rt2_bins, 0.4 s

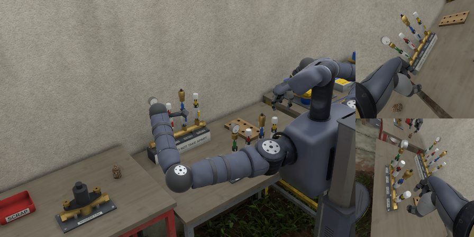R 373 -142 271, 0 1 -100, 56 83 1, 29, tips 15 17 124, 15 77 125, 6 44 74, -10 40 66, -21 39 59. L 502 393 253, 0 0 -100, -86 50 0, 17, tips 15 -24 124, 15 -69 125, 6 -43 74, -10 -40 66, -21 -39 60. Base. Camera -756 1034 1173, 75 -42 -50, -53 -85 -8

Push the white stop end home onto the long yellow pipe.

0 98 83 140 128 128 128 174 128 128 128 128 128 128 128 128 128 128 128 128 128 128 128 128 128 128 128 128 128 210 128 128 128 128 128 128 128 128 128 128 128 128 128 128 128 128 128 128
